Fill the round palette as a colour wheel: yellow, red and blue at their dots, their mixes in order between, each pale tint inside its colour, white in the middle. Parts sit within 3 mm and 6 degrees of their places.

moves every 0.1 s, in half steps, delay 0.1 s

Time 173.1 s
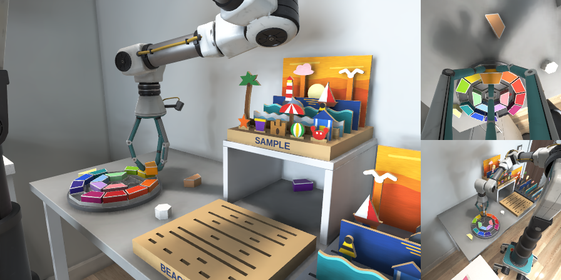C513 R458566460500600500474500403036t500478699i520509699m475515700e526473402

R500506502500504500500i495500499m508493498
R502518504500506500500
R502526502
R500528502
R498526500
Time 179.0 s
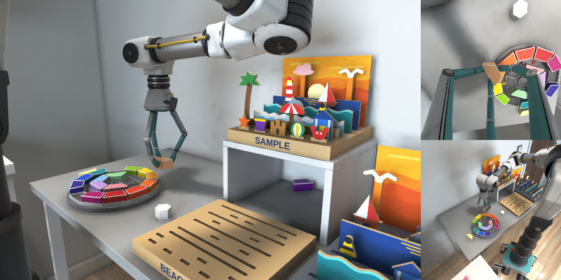C513 R462561456500600499401500512033t500478699i523513699m481510699e528480395

R435498474500624498500
R435500474500622500500i492496498m504498499
R437506474500618500500
R445514477500604500500
R457526481500582500500
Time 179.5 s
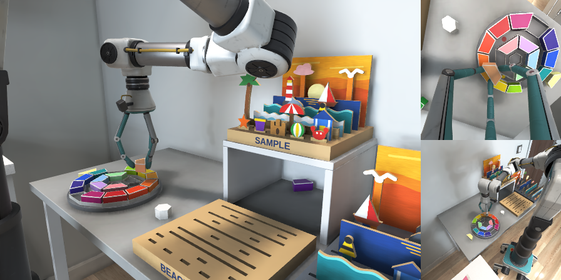C513 R450562451500600499445500583033t500478699i522513699m481509699e520491395

R471526488500554500500
R484518493i493495498m505500499
R494506498500512500500
hold
hold
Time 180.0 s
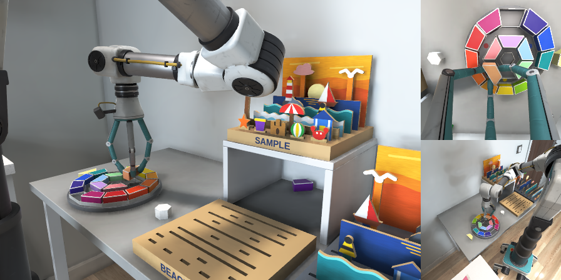C513 R445566450500600499473501596033t500478699i523513699m481509699e517496394

hold
R496518500502498498500
R496536498
R496544498500496500500i493494498m505501499
R496536498500498500500
